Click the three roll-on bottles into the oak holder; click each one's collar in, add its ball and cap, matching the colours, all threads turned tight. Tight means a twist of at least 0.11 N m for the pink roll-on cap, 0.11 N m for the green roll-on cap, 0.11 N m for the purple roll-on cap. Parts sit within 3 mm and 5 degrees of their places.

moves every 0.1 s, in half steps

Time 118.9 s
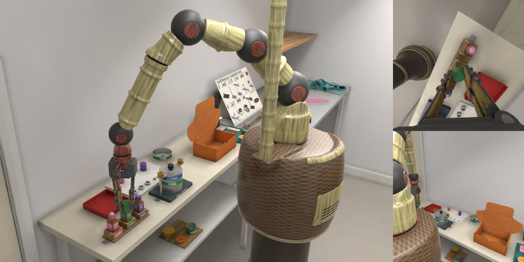C523 R441704546499600500401500516029e501548559

R506496502500604500500
R506496502500588498500
R506496502500572498500
R506496502502562500500
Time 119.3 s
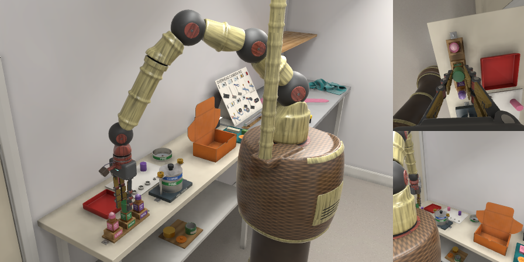C523 R441704546499600500423500564029e501548559

R506496502500556500500
R506496502500536498500
hold
hold
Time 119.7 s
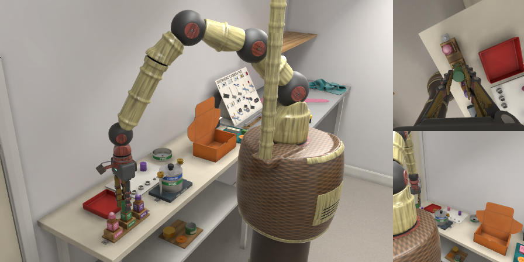C523 R441704546500600500442500582029e501548559

hold
hold
R506496502500502500514
hold
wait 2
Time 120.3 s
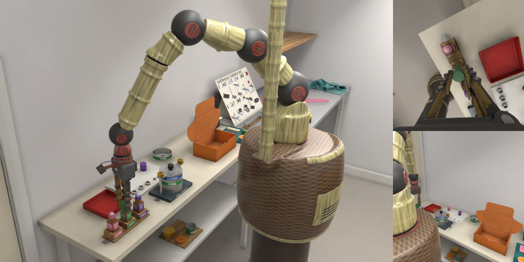C523 R442704546499600500443500582032e501548559

hold
hold
hold
hold
